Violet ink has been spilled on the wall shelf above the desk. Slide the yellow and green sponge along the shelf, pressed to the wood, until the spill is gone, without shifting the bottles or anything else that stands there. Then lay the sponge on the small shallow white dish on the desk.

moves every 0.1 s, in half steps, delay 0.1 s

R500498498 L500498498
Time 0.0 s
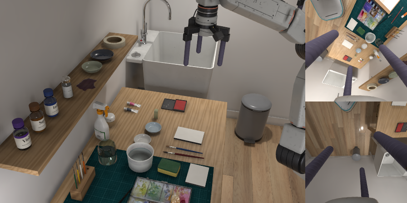C534 R677619596500600500415500447116e752603554 L546619492500600500415500447116e634595477

L500500498
L500504496500502498500
L498510496498504496500
R502498496 L494516498498506494500
L490522497496506492500e478498493
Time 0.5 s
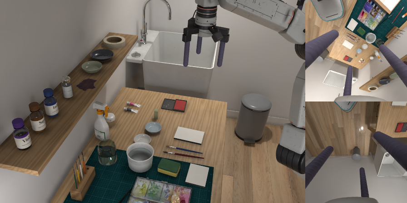C534 R677619596500600500415500447116e752603553 L545621492502600499414501448116e633595477

L490528495495508490500e475496489
L488532495495512488500e472496491
L488540497495516486500e466498490
L488544499495518486500e463498488
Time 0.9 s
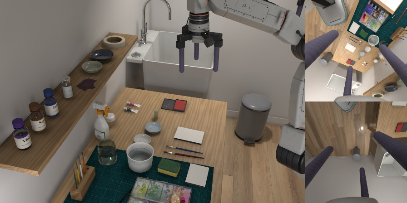C534 R677619596500600500415500447116e752603554 L543628491510599495411507455116e627594474

L488548497495520484500e459500486
L490550497495522482500e455500486
L490554497495524482500e453500484
L492554498495526480500e449502481
